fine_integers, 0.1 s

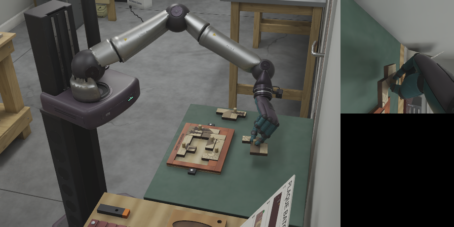R 633 147 76, -21 -62 -76, 92 -38 5, 1, tips 15 34 124, 16 56 126, 7 44 67, -10 41 60, -21 40 54. Base. Camera 1142 -951 982, -51 66 -55, 81 59 -5
63263,14651,7563,21726,14300,-7635,137,1523,3375,12447,1615,5616,12624,660,4408,6706,-972,4124,5976,-2135,4026,5402,0,0,0

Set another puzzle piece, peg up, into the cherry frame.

61993,14355,8054,19955,16071,-6927,0,1601,4149,12263,1698,4897,12380,657,4405,6691,-982,4142,5962,-2100,4025,5391,-3,-3,0
